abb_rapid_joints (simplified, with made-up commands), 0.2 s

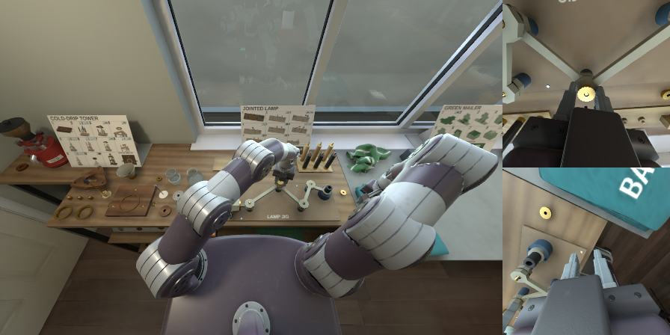R joints 50 18 41 88 -1 33 6, 305 -483 151, -1 0 -100, -83 -56 1, 28. L joints -41 57 17 59 -1 47 -153, 448 -151 94, 0 2 -100, 26 96 2, 34. Torso joints 789. Base. Head 0 54. Camera 15 -3 824, 58 0 -81, 0 -100 0
T_ROB_R: MoveAbsJ [50.0,18.5,40.7,87.8,-0.7,33.0,6.2], v10, fine, tool0;
T_ROB_R: g_MoveTo 28.5;
T_ROB_L: MoveAbsJ [-41.4,56.9,17.0,59.4,-0.8,47.4,-153.4], v10, fine, tool0;
T_ROB_L: g_MoveTo 34.3;
Set_torso [788.5];
Set_base [0.0,0.0,0.0];
Set_head [-0.1,54.3];

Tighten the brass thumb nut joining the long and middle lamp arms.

T_ROB_L: g_MoveTo 40.3;
Set_base [0.0,0.1,0.0];
